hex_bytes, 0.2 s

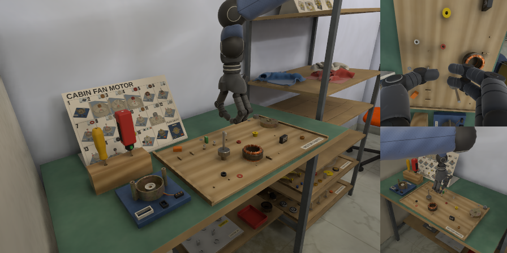R 133 325 802, 0 100 0, 59 0 -81, 16, tips 0 -20 159, 15 18 160, -15 18 160. Base. Camera 445, -3 39 92, 100 7 0

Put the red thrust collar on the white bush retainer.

8D07E38BA800800800E45800800800800800800800800800800800800
